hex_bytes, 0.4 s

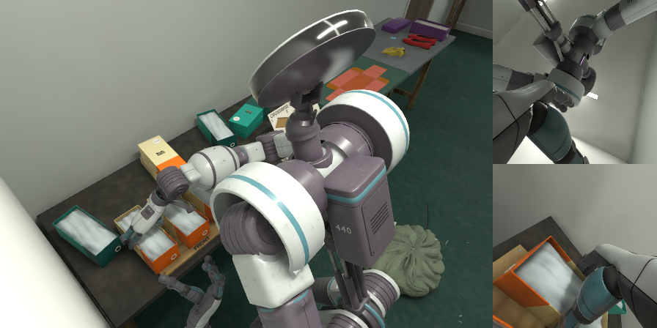R -355 1004 688, -25 93 27, -69 2 -73, 107, tips 27 -1 156, 30 127 153, 6 125 154. L -151 795 421, -51 -82 27, -85 52 -3, 119, tips 21 14 152, 30 -130 154, 6 -130 154. Base. Camera 1100, 0 70 72, 100 0 0

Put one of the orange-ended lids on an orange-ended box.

5726426167AA83B83D0047BB7147A380287D7C87FF8707CF800800800800800800000800800800800800800800800800800800800
